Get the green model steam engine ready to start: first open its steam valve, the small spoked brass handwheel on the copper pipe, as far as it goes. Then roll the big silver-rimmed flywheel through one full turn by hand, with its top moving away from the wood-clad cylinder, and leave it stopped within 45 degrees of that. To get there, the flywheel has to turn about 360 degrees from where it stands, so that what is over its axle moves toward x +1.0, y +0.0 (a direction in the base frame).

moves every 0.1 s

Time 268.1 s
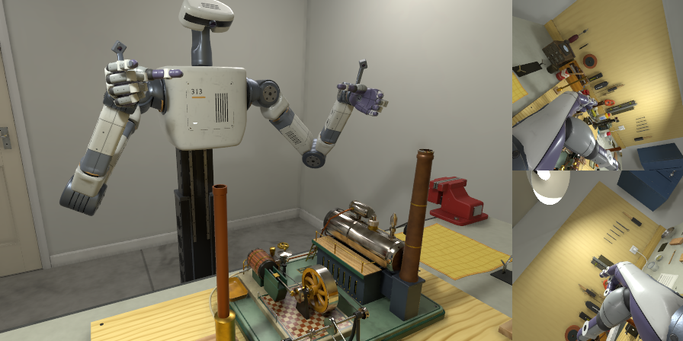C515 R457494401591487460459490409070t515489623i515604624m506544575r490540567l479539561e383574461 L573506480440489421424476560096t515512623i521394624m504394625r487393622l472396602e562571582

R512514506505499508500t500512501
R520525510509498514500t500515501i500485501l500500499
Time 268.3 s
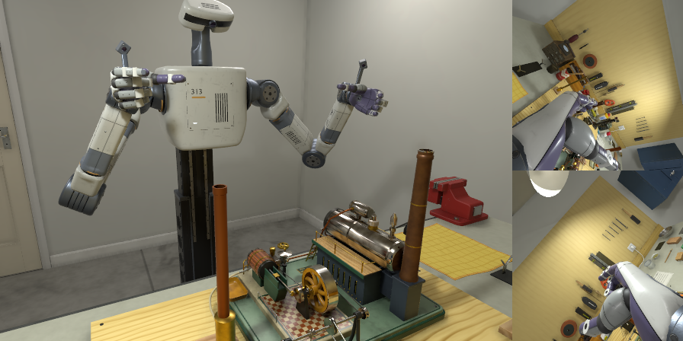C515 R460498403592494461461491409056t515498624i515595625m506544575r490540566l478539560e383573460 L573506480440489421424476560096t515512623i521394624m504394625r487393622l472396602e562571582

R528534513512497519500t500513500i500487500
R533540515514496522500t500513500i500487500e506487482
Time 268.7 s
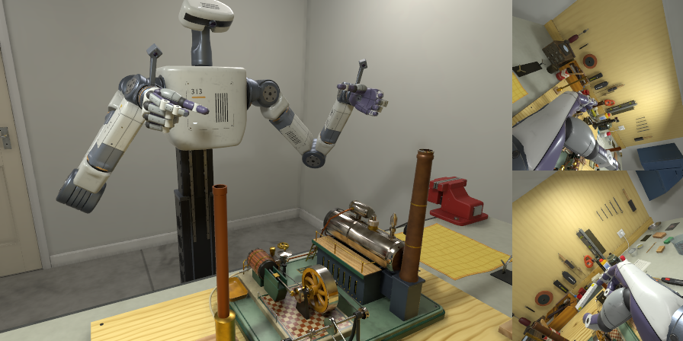C515 R473515409590528467467498406039t515510624i515583625m506544575r490540566l478539560e386569454 L573506480440489421424476560096t515512623i521394624m504394625r487393622l472396602e562571582

R536541516515497523500t500504500i500495500m500500499r500500501l501500500e531489479
R536542516516499523500e540488480
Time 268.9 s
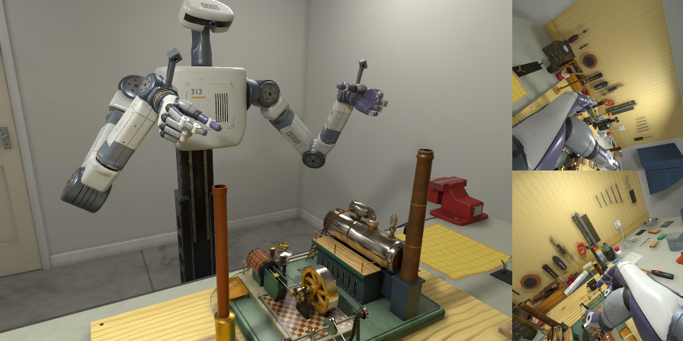C515 R480524412585545473468502405029t515516624i515577625m506544573r490540566l479539559e391567450 L573506480440489421424476560096t515512623i521394624m504394625r487393622l472396602e563571582

R537542516516503523500t500504500i500494500r500500501e548489483
R533538514514505521500t501517497i502482497m500500498r500500497l500500498
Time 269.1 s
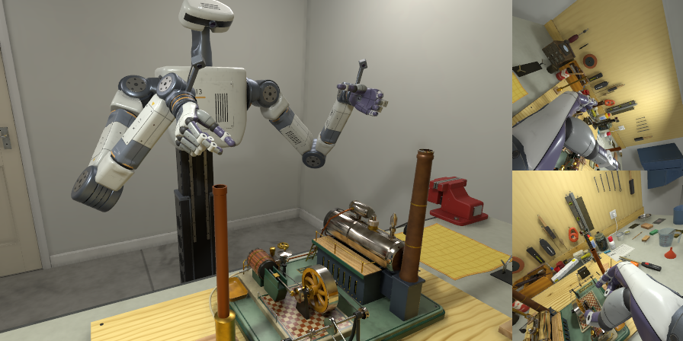C515 R486533415577560476465507407027t515517624i515574625m506544574r490540566l479539560e400565447 L573506480440489421424476560096t515512623i521394624m504394625r487393622l472396602e563571582

R527529512512507517500t500506500i500494500m500499500r500500499l500500499
R522523511510507514500t500496501i500507501m500500501l500500501e523473480
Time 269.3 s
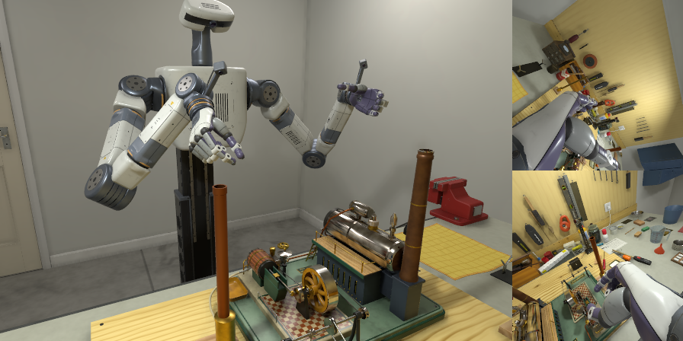C515 R491539418568569478460510409015t516525623i516567624m506543573r490540565l479539558e410564445 L573506480440489421424476560096t515512623i521394624m504394625r487393622l472396602e563571582

R521520511508506513500i499513502r500500502l500500501e502439460
R521524509509508514500e499412452
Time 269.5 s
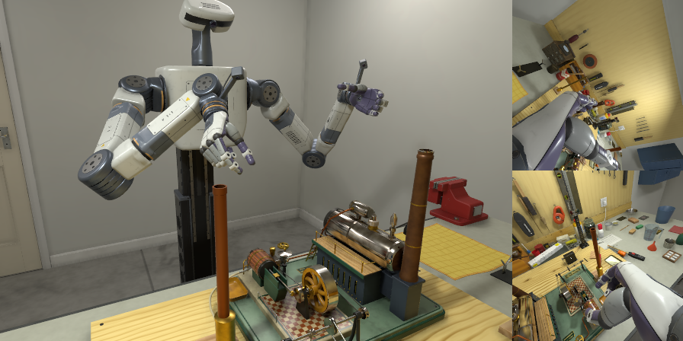C515 R496543420561576478455511411028t515517625i515577626m506544574r490540566l479539560e411553438 L573506480440489421424476560096t515512623i521394624m504394625r487393622l472396602e562571582

R521529508511511516500t500497500e516410463
R525532509513514518500e538424480
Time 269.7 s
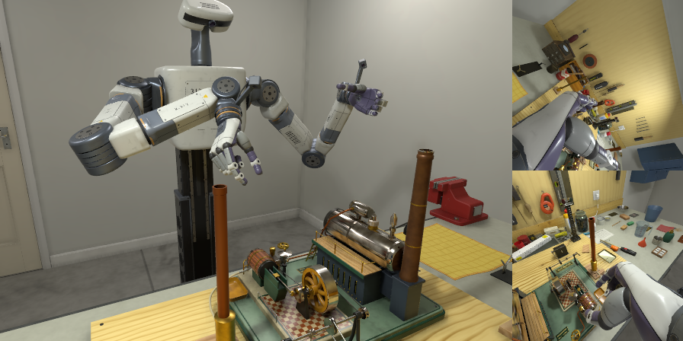C515 R499550422550584479446512416030t515516625i515578626m506544574r490540566l479539560e413536430 L573506480440489421424476560096t515512623i521394624m504394625r487393622l472396602e562571582

R531537512514515521500e555442495
R535542514515516523500e568461509
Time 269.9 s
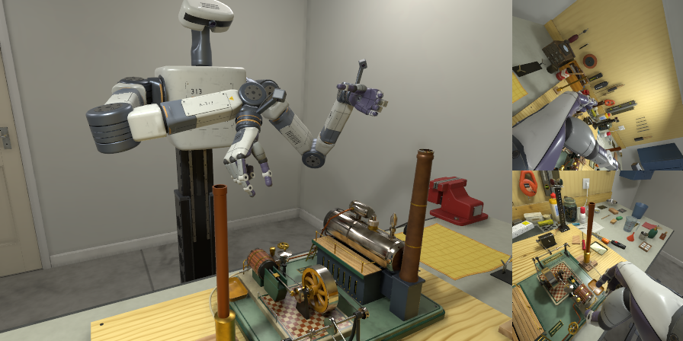C515 R505558424535592483436510424030t515516625i515578626m506544574r490540566l479539560e424523428 L573506480440489421424476560096t515512623i521394624m504394625r487393622l472396602e562571582

R534546514515515522500e568477518
R531548513514514520500e565487525
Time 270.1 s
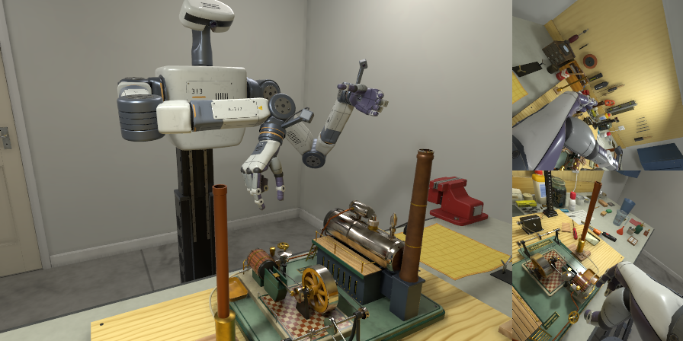C515 R511568428519598490427507432030t515516625i515578626m506544574r490540566l479539560e438518432 L573506480440489421424476560096t515512623i521394624m504394625r487393622l472396602e562571582

R525544510511512517500e557496528
R520536508508510513500e544505527
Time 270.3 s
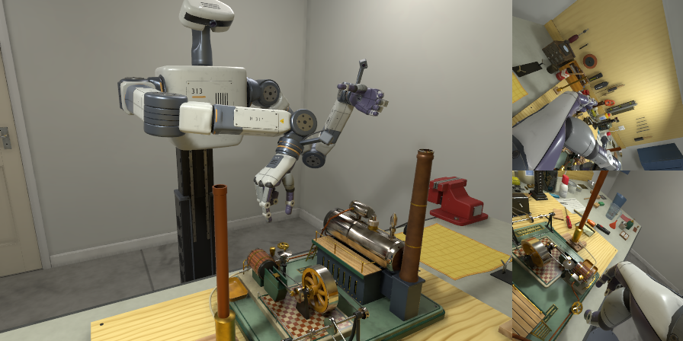C515 R516576430507600495421503439030t515516625i515578626m506544574r490540566l479539560e450517437 L573506480440489421424476560096t515512623i521394624m504394625r487393622l472396602e562571582

R514528506506507509500
R509519503504504505500
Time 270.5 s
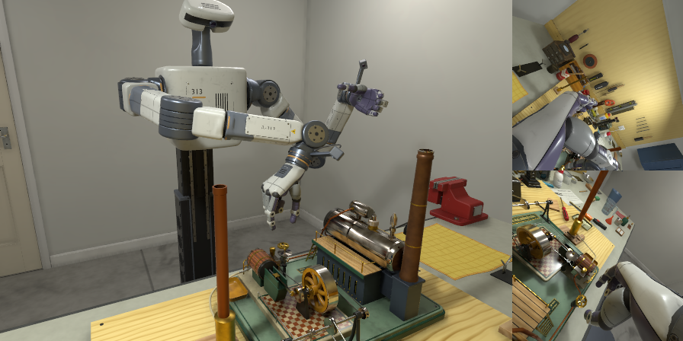C515 R518581431501600499418501443030t515516625i515578626m506544574r490540566l479539560e457519442 L573506480440489421424476560096t515512623i521394624m504394625r487393622l472396602e562571582

R504510501502502502500
R501504500
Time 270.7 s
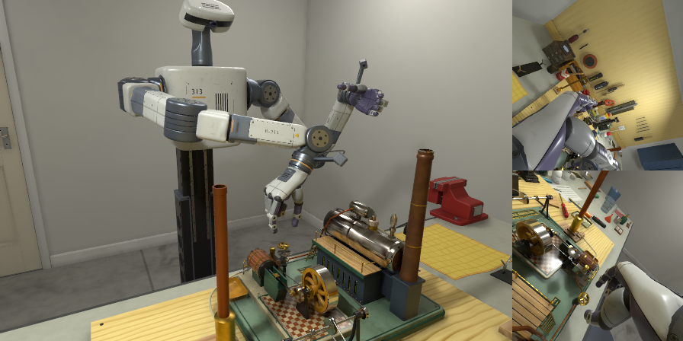C515 R519583431500600500417500444030t515516625i515578626m506544574r490540566l479539560e459521444 L573506480440489421424476560096t515512623i521394624m504394625r487393622l472396602e563571582

hold
hold
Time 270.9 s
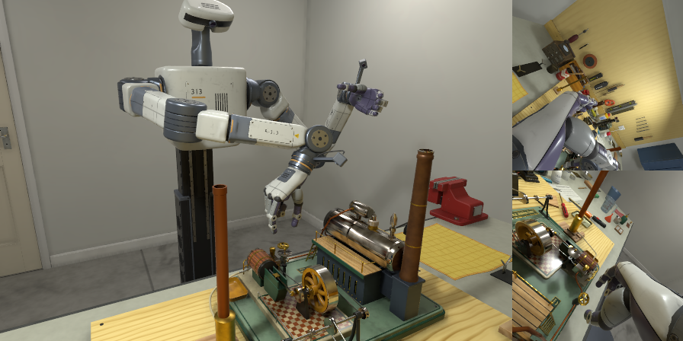C515 R519583431500600500417500444030t515516625i515578626m506544574r490540566l479539560e459521444 L573506480440489421424476560096t515512623i521394624m504394625r487393622l472396602e562571582

hold
R499509498
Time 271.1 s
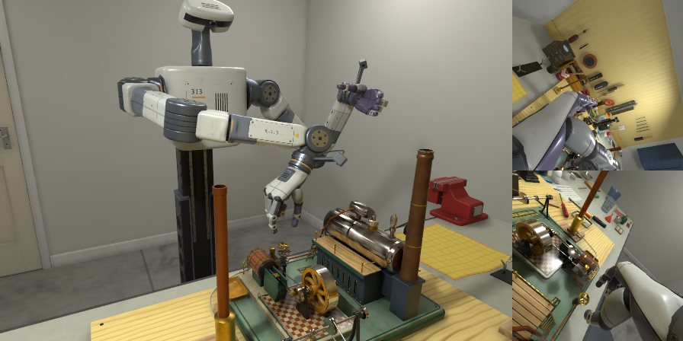C515 R519583431500600500417501444030t515516625i515578626m506544574r490540566l479539560e459521444 L573506480440489421424476560096t515512623i521394624m504394625r487393622l472396602e562571582

R498518496499499501500
R498524496
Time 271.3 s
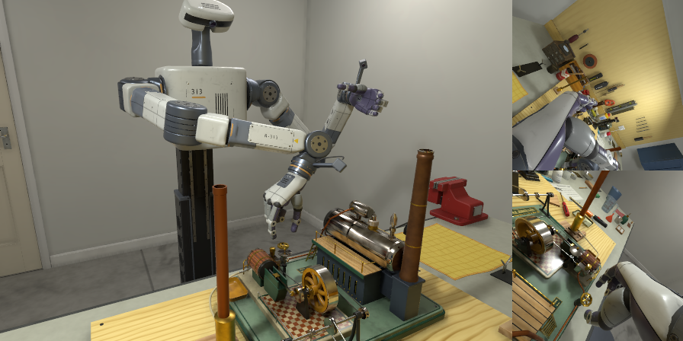C515 R518588430500600500418499443030t515516625i515578626m506544574r490540566l479539560e459523445 L573506480440489421424476560096t515512623i521394624m504394625r487393622l472396602e562571582

R499524498
R500520499
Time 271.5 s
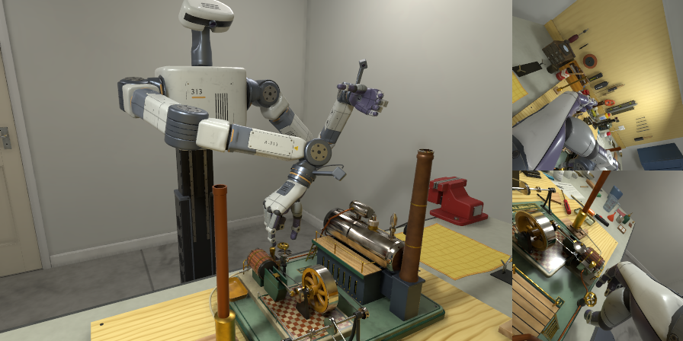C515 R518592430499600500418499443030t515516625i515578626m506544574r490540566l479539560e459525445 L573506480440489421424476560096t515512623i521394624m504394625r487393622l472396602e562571582

R500515500
R500507500
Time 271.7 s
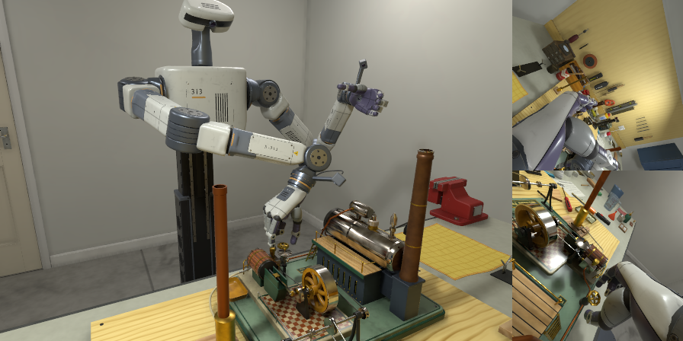C515 R518595430499600499418499443030t515516625i515578626m506544574r490540566l479539560e460527446 L573506480440489421424476560096t515512623i521394624m504394625r487393622l472396602e562571582

hold
hold
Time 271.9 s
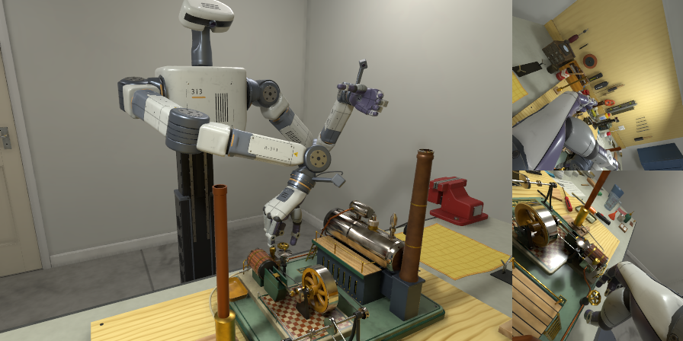C515 R518595430500600499418499443030t515516625i515578626m506544574r490540566l479539560e460528446 L573506480440489421424476560096t515512623i521394624m504394625r487393622l472396602e562571582

hold
Rt500507500i500493500
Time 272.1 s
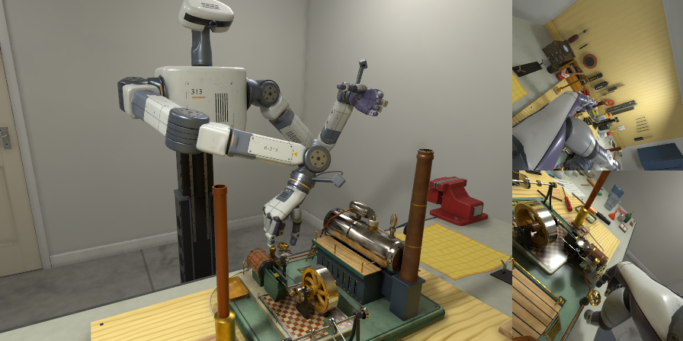C515 R518595430500600499418499443030t515516625i515578626m506544574r490540566l479539560e460528446 L573506480440489421424476560096t515512623i521394624m504394625r487393622l472396602e562571582

Rt500513500i500487500
Rt500513500i500487500
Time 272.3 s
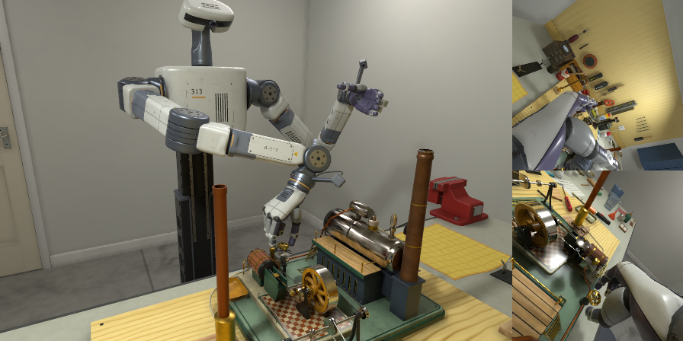C515 R518595430500600499418499443018t515524625i515570626m506544574r490540566l479539560e460528446 L573506480440489421424476560096t515512623i521394624m504394625r487393622l472396602e562571582

Rt500503499i500496499
Rt500505498i500494498m500500499r500500499l500500499
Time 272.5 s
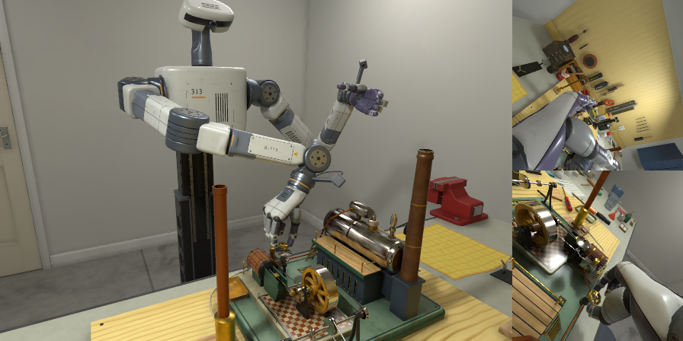C515 R518595430500600499418499443015t515526624i515567626m506544574r490540566l479539559e460528446 L573506480440489421424476560096t515512623i521394624m504394625r487393622l472396602e562571582

Rt500509497i501490497m500500497r500500497l501500497
R500500500500498500500t501510498
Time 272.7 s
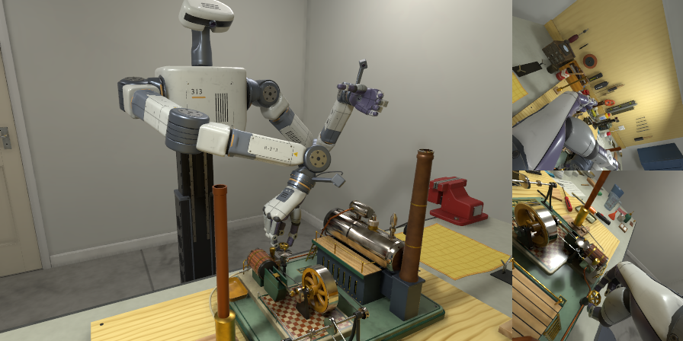C515 R518595430500600499418499443013t515527624i515565625m506544572r490540564l479539558e460528446 L573506480440489421424476560096t515512623i521394624m504394625r487393622l472396602e562571582

R500500500501488500500m500500497r500500497l501501497e490504494
R500500500501474499500m500500497r500500497l501501497e481506487
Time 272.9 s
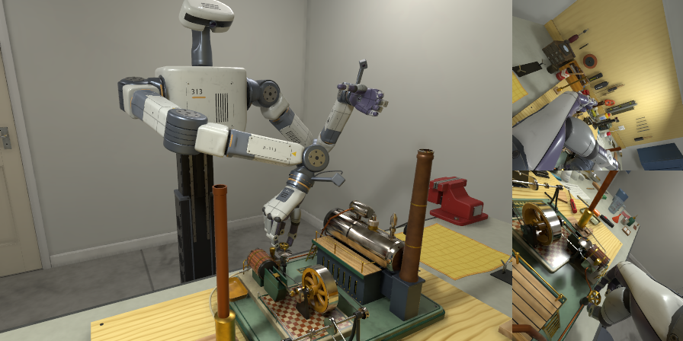C515 R518595430500600500424500435012t516528624i515565625m506544571r490540563l479539556e458528445 L573506480440489421424476560096t515512623i521394624m504394625r487393622l472396602e562571582

R500500500501460499500t500509498m500500497r500500497
R500500500500450499500i501491498m500500497r500500497l500500498
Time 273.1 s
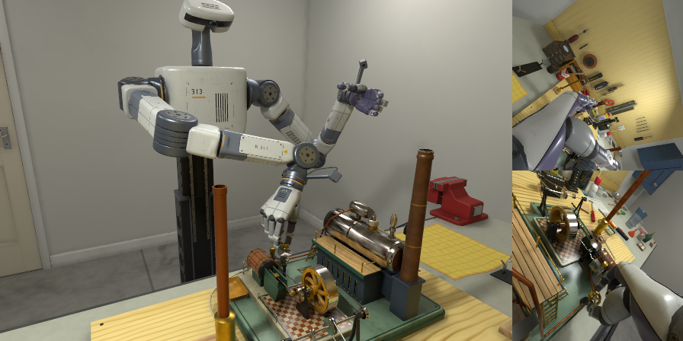C515 R518595430500600501447501415012t516528624i515565625m506544569r490540561l479540555e453529442 L573506480440489421424476560096t515512623i521394624m504394625r487393622l472396602e563571582

R500500500500445500500m500500497r500500497l500500498e462492476
R500500500500444500500
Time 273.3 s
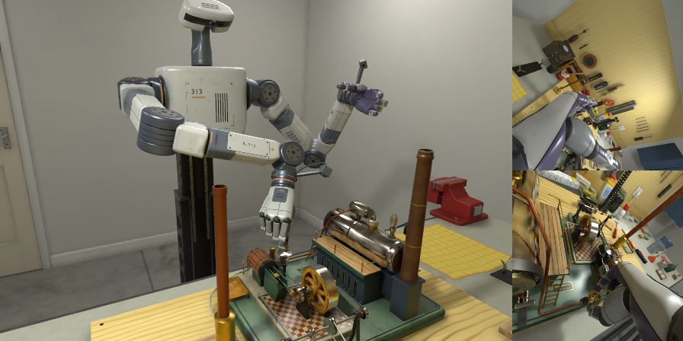C515 R518595430500600500483500402012t516528624i515565625m506544567r490540559l479540553e446527437 L573506480440489421424476560096t515512623i521394624m504394625r487393622l472396602e562571582

R500500500500443500500m500500497r500501497l500501498
R499500500500443499500e455484480
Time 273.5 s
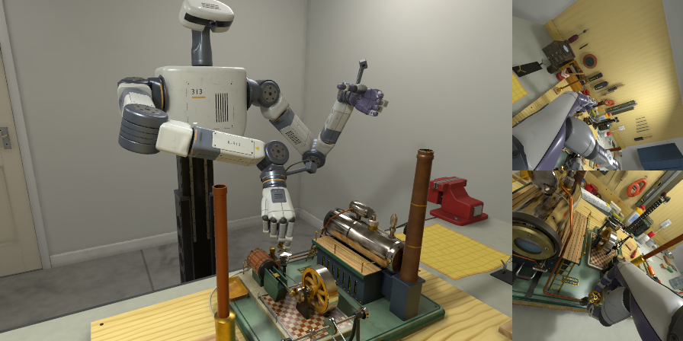C515 R518595430499600500522500402012t515528624i515565625m506544565r490540558l479540552e438525433 L573506480440489421424476560096t515512623i521394624m504394625r487393622l472396602e562571582

R499500500500444499500m500500497
R499500499500444499500e460483487
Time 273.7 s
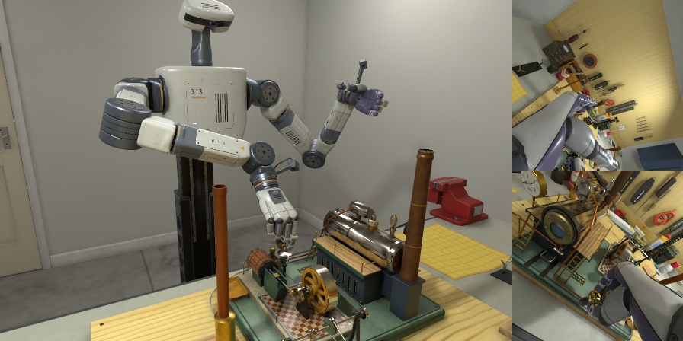C515 R518595430500600500557500418012t516528624i515566625m506544564r490541557l479541552e429522429 L573506480440489421424476560096t515512623i521394624m504394625r487393622l472396602e562571582

R500500499501445500500m500501498r499501499l500501499
R499500500501448500500e479479494
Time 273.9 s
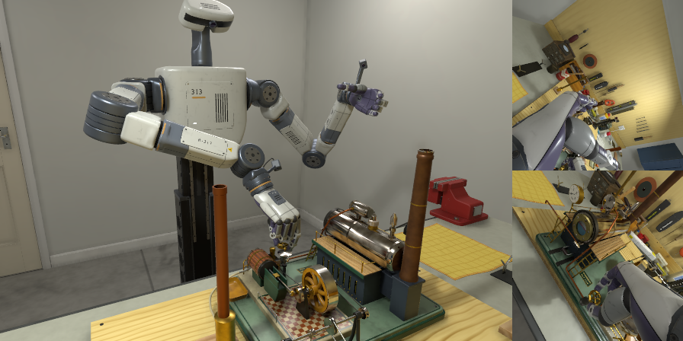C515 R518595430499600500583501445012t516528624i515566625m506545563r490541557l478541551e423518427 L573506480440489421424476560096t515512623i521394624m504394625r487393622l472396602e563571582

R500500499501456499500
R500500499501466499500t500507498r500502499
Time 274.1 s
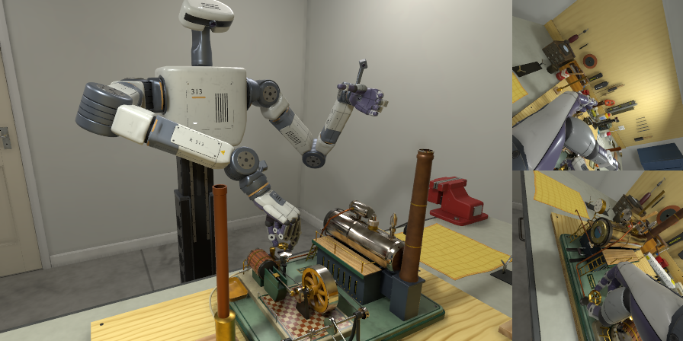C515 R518595430499600500596500471012t515528624i515566625m506545562r490541556l478542551e420514427 L573506480440489421424476560096t515512623i521394624m504394625r487393622l472396602e563571582

R500500499501472499500
R500500499501474500500
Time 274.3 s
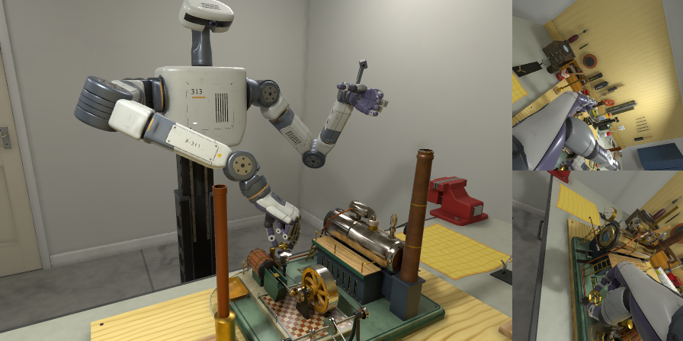C515 R518595430500600500599500489013t515528624i515566625m506545562r490543556l478542551e420511426 L573506480440489421424476560096t515512623i521394624m504394625r487393622l472396602e563571582

R500500498500474500500
R501500499500473500500e492529501
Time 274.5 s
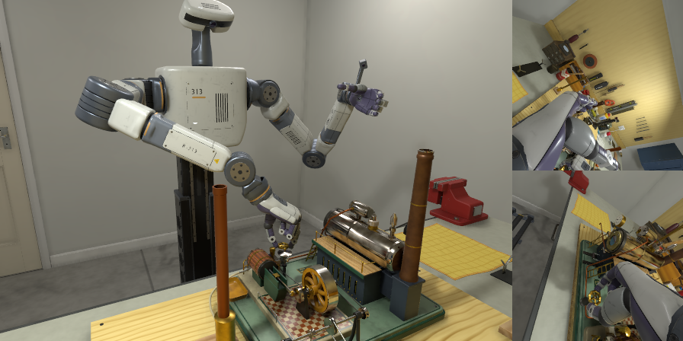C515 R518595430499600500600501507013t516527624i515565625m506545562r490543556l478542551e420511426 L573506480440489421424476560096t515512623i521394624m504394625r487393622l472396602e563571582

R500500499500472499500e492543502
R499500499500471499500e496546505
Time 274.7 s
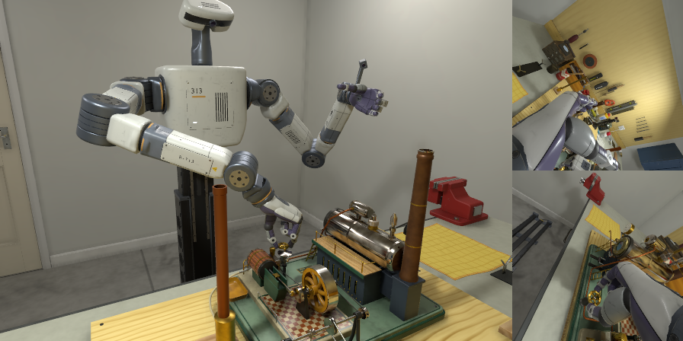C515 R518595430500600500597500526013t516527624i515565625m506545562r490543556l478542551e418519427 L573506480440489421424476560096t515512623i521394624m504394625r487393622l472396602e562571582

R500500499500467500500t499509498
R500500499500462500500
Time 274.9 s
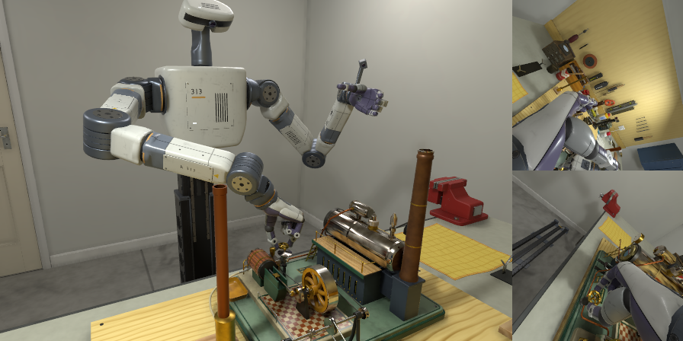C515 R518595430500600500588500548013t516527624i515565625m506545562r490543556l478542551e419527428 L573506480440489421424476560096t515512623i521394624m504394625r487393622l472396602e562571582

R500500499500461500500
R500500499500466500500
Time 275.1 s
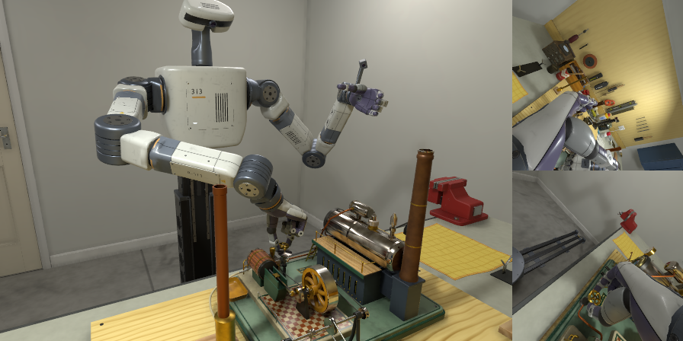C515 R518595430500600501573499569013t516528624i515565625m506545562r490543556l478542551e424530430 L573506480440489421424476560096t515512623i521394624m504394625r487393622l472396602e562571582

R500500499500477500500
R500500499499488500500
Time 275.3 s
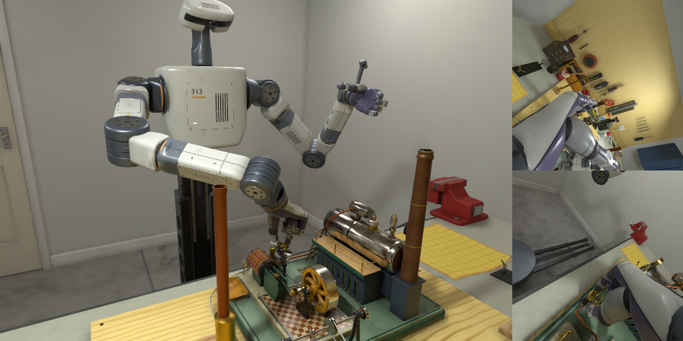C515 R518595430501600501562499578013t518528624i515566625m506545562r490543556l478542551e429532431 L573506480440489421424476560096t515512623i521394624m504394625r487393622l472396602e562571582

Rt495508498i502490497
hold
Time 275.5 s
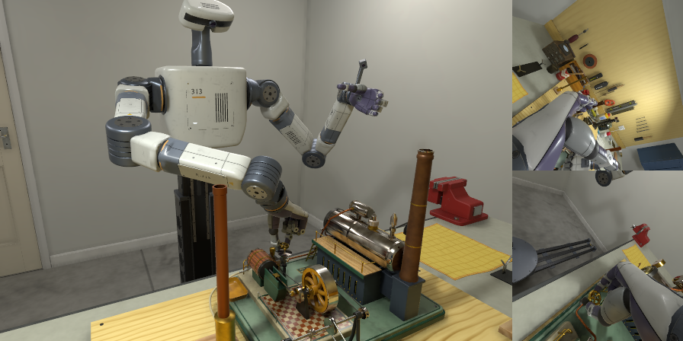C515 R518595430501600500561499579013t518528624i515566625m506545562r490543556l478542551e430532432 L573506480440489421424476560096t515512623i521394624m504394625r487393622l472396602e562571582

hold
R501500499t496506499i502492498
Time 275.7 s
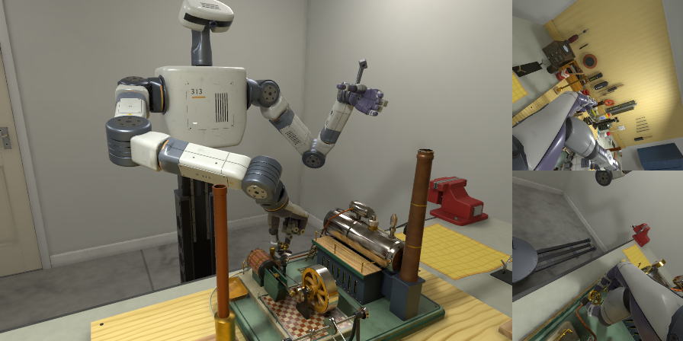C515 R518595430500600500561500579013t518528624i515566625m506545562r490543556l478542551e430531432 L573506480440489421424476560096t515512623i521394624m504394625r487393622l472396602e562571582

Rt499502500i501497500
R500499500t501499500i500501500
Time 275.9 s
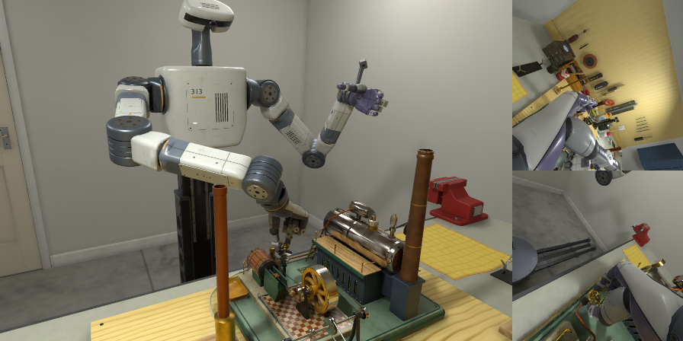C515 R518595430500600500561500579014t516527624i516566626m506545562r490543556l478542551e430531432 L573506480440489421424476560096t515512623i521394624m504394625r487393622l472396602e562571582

Rt502497500i499503500
Rt501495500i499505500
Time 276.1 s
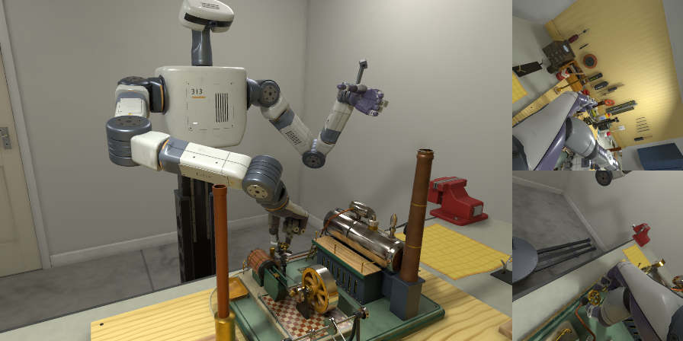C515 R518595430500600500561500579017t518525624i515568625m506545562r490543556l478542551e430531432 L573506480440489421424476560096t515512623i521394624m504394625r487393622l472396602e562571582

R500500500t499489500i500512500m500499505r500498504l500498504
Rt498492500i500509500m500498507r500499504l500499503
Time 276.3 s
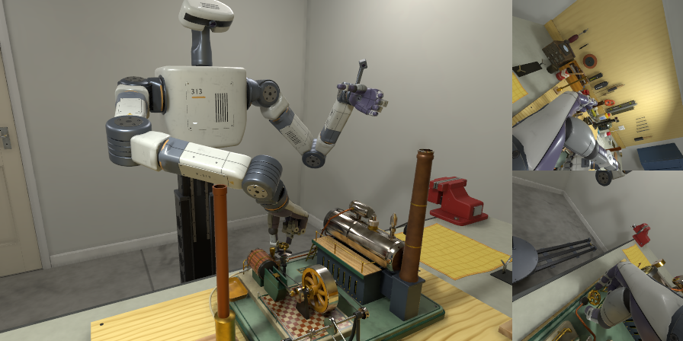C515 R518595430500600500561500579025t517519624i515575626m506544565r490542558l478541553e430531432 L573506480440489421424476560096t515512623i521394624m504394625r487393622l472396602e562571582

Rm500498508r500498507l501498506
Rm500500506
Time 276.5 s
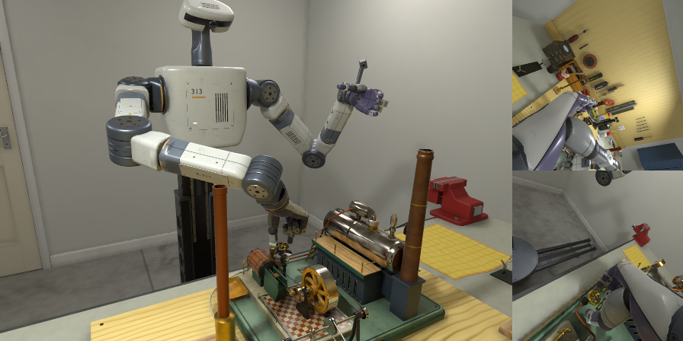C515 R518595430500600500561500579029t516517624i515578625m506543570r490541561l478540555e430531432 L573506480440489421424476560096t515512623i521394624m504394625r487393622l472396602e562571582

Rt499499500m500500505r500500504l500500503
Rr500500502l500500502
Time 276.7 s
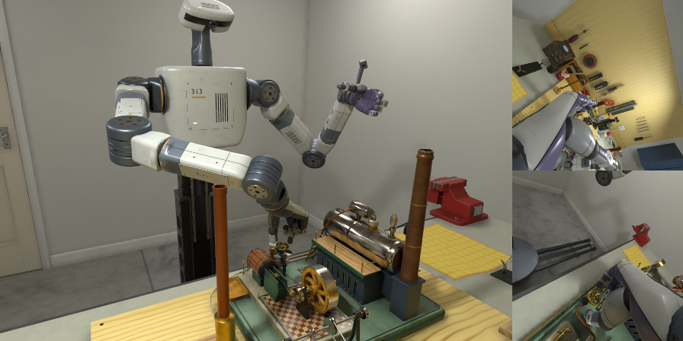C515 R518595430500600500561500579029t516516624i515578625m506543573r490541563l478540557e430531432 L573506480440489421424476560096t515512623i521394624m504394625r487393622l472396602e562571582

R500498500m500500502r500500502l500500502
R500496500
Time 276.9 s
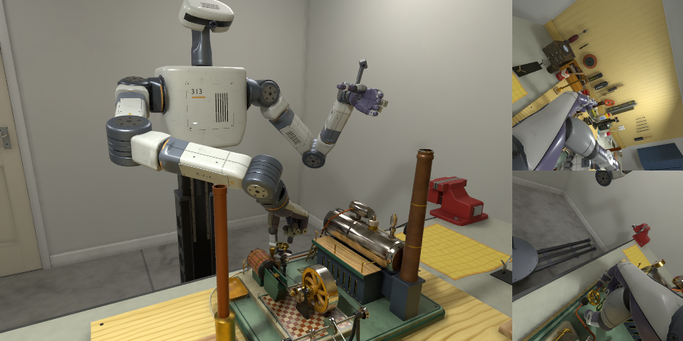C515 R518594430500600500561500579030t515516624i515578625m506543574r490541565l478539559e430531432 L573506480440489421424476560096t515512623i521394624m504394625r487393622l472396602e562571582

R500488500r500500502
R500480499500502500500
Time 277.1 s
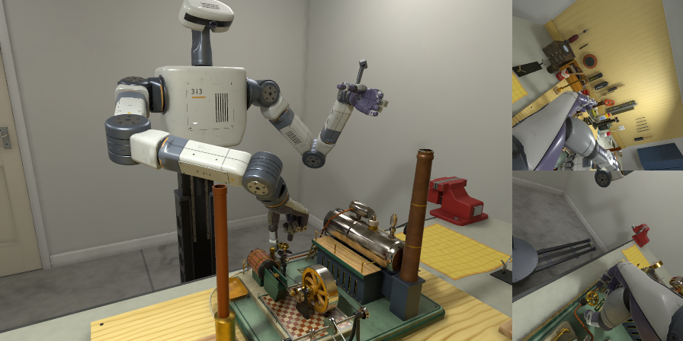C515 R518592430500600500561500579030t515516624i515578625m506543574r490541566l478539559e430530431 L573506480440489421424476560096t515512623i521394624m504394625r487393622l472396602e562571582

R501470494501511499500
R502466489502521498500e478481491
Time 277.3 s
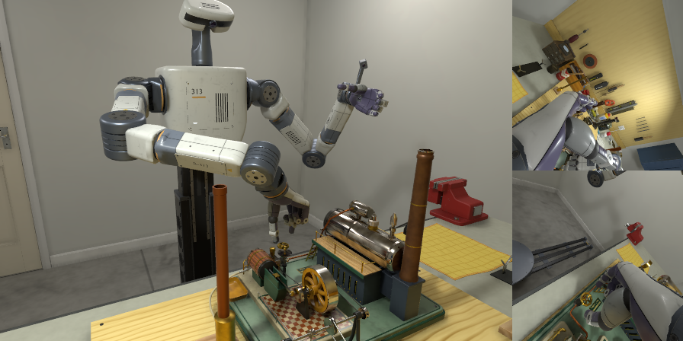C515 R518586429501600501568499573030t515516624i515578625m506543574r490541566l478539559e428528430 L573506480440489421424476560096t515512623i521394624m504394625r487393622l472396602e562571582

R503469485502529497500
R503477483502533496500
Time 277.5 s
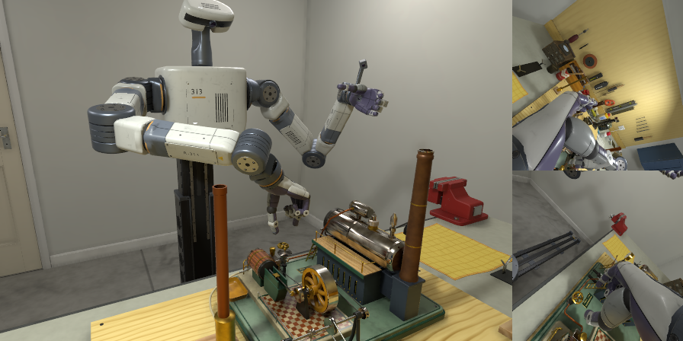C515 R519580426503600501582497557030t515516624i515578625m506543574r490541566l478539559e423524428 L573506480440489421424476560096t515512623i521394624m504394625r487393622l472396602e562571582

R503482483502534496500
R503483482502534496500e476482495
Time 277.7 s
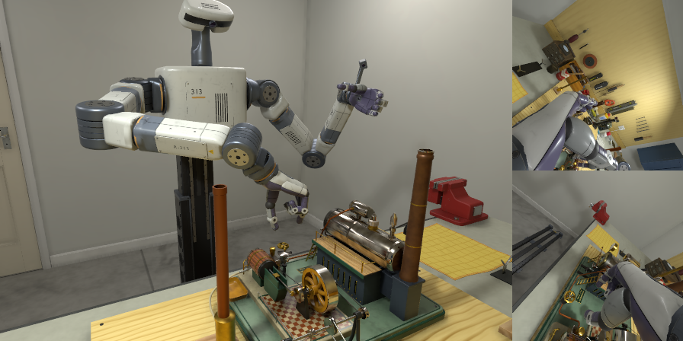C515 R520576422506600502593493536030t515516624i515578625m506543574r490541566l478539559e418522427 L573506480440489421424476560096t515512623i521394624m504394625r487393622l472396602e563571582

R504485482501534495500e480478496
R504488482500534495500e484475497
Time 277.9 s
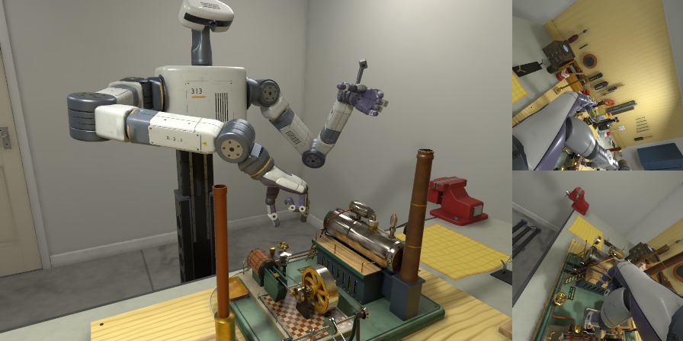C515 R521573418510600500599490514030t515516624i515578625m506543574r490541566l478539559e414517426 L573506480440489421424476560096t515512623i521394624m504394625r487393622l472396602e562571582

R504493482499533494500e490475498
R504497482498532493500e493490500
